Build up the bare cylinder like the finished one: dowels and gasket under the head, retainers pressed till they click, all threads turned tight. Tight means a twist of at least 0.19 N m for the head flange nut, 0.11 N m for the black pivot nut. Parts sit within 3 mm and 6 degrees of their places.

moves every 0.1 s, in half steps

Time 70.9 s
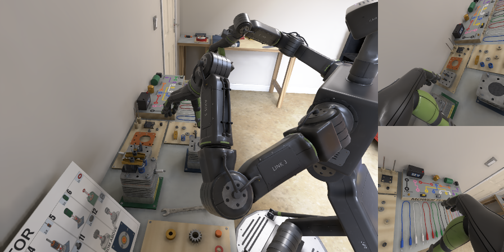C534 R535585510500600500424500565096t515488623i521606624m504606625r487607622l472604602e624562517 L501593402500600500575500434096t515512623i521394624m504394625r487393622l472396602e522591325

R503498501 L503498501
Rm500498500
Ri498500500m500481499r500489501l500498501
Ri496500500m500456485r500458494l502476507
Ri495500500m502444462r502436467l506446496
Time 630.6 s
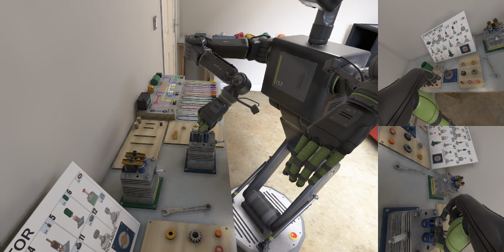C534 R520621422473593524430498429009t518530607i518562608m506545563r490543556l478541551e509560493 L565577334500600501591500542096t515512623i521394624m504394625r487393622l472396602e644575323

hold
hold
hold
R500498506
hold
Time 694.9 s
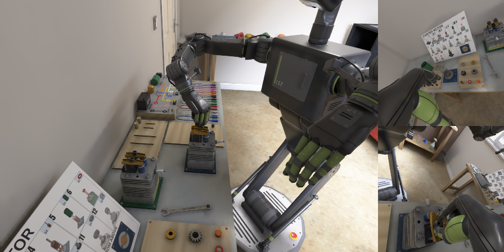C534 R515617430500600499571500430001t514536624i516559626m506544571r490540563l479540558e511563516 L565577334500600501591500542096t515512623i521394624m504394625r487393622l472396602e644575323

R502498506498594500500t503515495m500500497r500500497e520476573
R502498504498588500500t504514495i503483494m500500497l501500498e518462551
R502498504498580500500m500500497r500500497l500500498e517456539
R502498504498570500500 Le496498500
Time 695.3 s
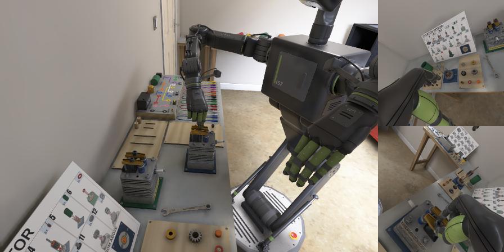C534 R515617430499600498516498401001t514535624i516559626m507544568r490540560l479540555e514556528 L565577334500600501591500542096t515512623i521394624m504394625r487393622l472396602e644575323

R502498504500564498500m500500497r500501497l500500498
R502498504500562498500
R504500504500562500500m500500497r500501498l500501498e500484494
R504500504500564500500
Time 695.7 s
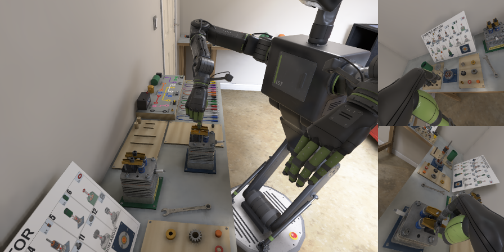C534 R515617430500600498470498405001t514536624i516559626m507544565r490541558l478540553e516550530 L565577334500600501591500542096t515512623i521394624m504394625r487393622l472396602e644575323

R504500504500568500500m500501497r500501498l500501498
R504498502500580502500
R504498502500592502500e478502431
R504498502500600500500r500502499l500501499
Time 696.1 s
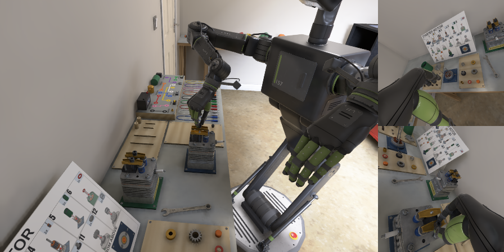C534 R515617430499600497420498440002t514536624i516559626m507545563r490542556l478541551e513552521 L565577335500600501591500542096t515512623i521394624m504394625r487393622l472396602e644575323

R504498500502602500500e480496389
R504498500502604500500
R504498500502604502500e494506386
R504498500502590502500e505484402
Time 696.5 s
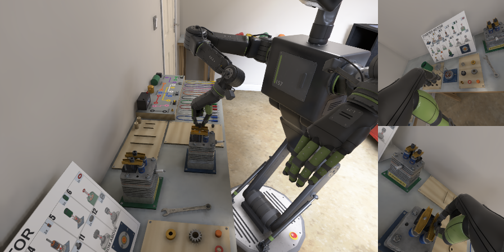C534 R515617430498600498401499512002t514535624i516559626m507545563r490543556l478542551e510552498 L565577334500600501591500542096t515512623i521394624m504394625r487393622l472396602e644575323

R504496500502572500500e513462422
R504496500502544500500t505515495
Re505486480
R502496500500502500500
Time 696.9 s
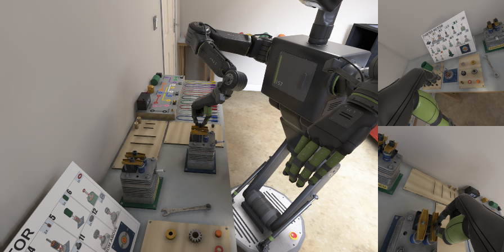C534 R515617430498600499407498538002t514535624i516559626m507545563r490543556l478542551e511547488 L565577334500600501591500542096t515512623i521394624m504394625r487393622l472396602e644575323

R502496500
Rt504512496i502486495
R502498500500494500500t501504499i500495499
R502498500500486500500t500499500i500501500
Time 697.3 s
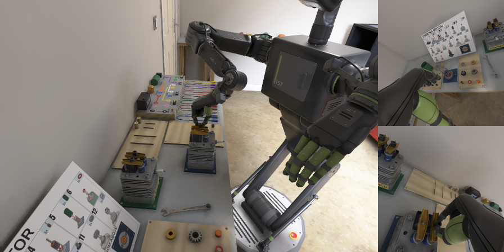C534 R515617430498600499406499535003t514535624i515560627m507545563r490543556l478542551e512547488 L565577334500600501591500542096t515512623i521394624m504394625r487393622l472396602e644575323

R502498502500468500500t500497500i500503500
R502498502502446500500t500495500i500504499
R500498504500422500500t501494500i500505499m500500502r500499502l500499501e498490568
R500498504500404500500t501497500i500503499m500499507r500498506l501498505
